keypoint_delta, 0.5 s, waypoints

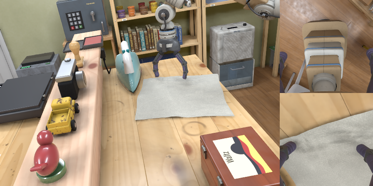R 60 445 954, -2 100 -9, 88 -3 -47, 100, tips 0 -58 146, 0 58 147. L 484 412 710, 0 100 0, -72 0 70, 126, tips 0 75 146, 0 -74 147. Camera 474, -6 47 88, 99 14 0

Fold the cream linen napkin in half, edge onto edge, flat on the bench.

R502488496546501512457500498t500512500i500478500 L500500500500500500500500500
